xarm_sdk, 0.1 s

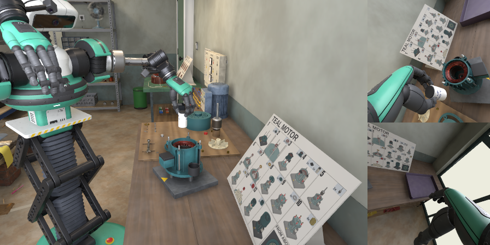R 461 -212 424, 0 0 -100, 100 0 0, 96, tips 15 -12 123, 21 106 124, 4 106 125, -13 107 122, -28 104 102. L 491 262 241, 0 14 -99, -100 -4 0, 27, tips 14 -25 124, 23 -67 125, 5 -67 125, -10 -43 56, -22 -42 51. Base. Camera 1041 -469 539, -56 75 -35, 80 60 0
right.set_servo_cartesian([461.3, -212.0, 423.9, -179.9, 0.1, 89.9])
right.set_gripper_position(850)
right.move_thumb(15.0, -12.0, 123.1)
right.move_index(21.1, 105.6, 124.2)
right.move_middle(4.0, 106.3, 125.3)
right.move_ring(-12.5, 106.7, 121.6)
right.move_little(-28.1, 104.4, 102.2)
left.set_servo_cartesian([491.1, 262.3, 241.3, -179.8, 8.0, -87.8])
left.set_gripper_position(239)
left.move_thumb(14.2, -25.2, 124.1)
left.move_index(23.2, -67.2, 125.3)
left.move_middle(5.4, -67.0, 125.4)
left.move_ring(-9.9, -43.0, 56.2)
left.move_little(-21.8, -41.8, 50.6)
base.move(0.0, 0.0, 0.0)

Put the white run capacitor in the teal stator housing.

right.set_servo_cartesian([461.1, -212.3, 424.2, -179.9, 0.0, 89.9])
left.set_servo_cartesian([531.4, 232.5, 256.0, -179.4, 8.3, -78.2])
left.set_gripper_position(108)
left.move_thumb(17.8, -52.9, 114.6)
left.move_index(21.4, -52.6, 121.1)
left.move_middle(5.3, -53.2, 120.2)
left.move_ring(-10.0, -43.2, 56.1)
left.move_little(-21.4, -41.8, 50.5)
